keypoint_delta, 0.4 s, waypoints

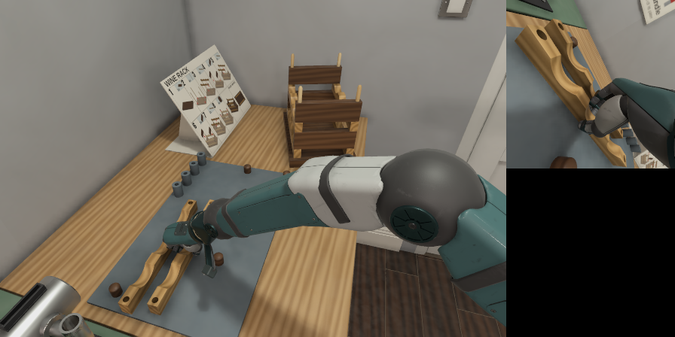R -179 618 503, 1 94 33, -96 -9 27, 19, tips 15 28 124, 21 61 125, 4 62 125. Base. Camera 1403, -2 60 80, 100 3 0

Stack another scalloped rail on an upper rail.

R501468500485498503514500495t503524492i499486495m501492497 B500500500
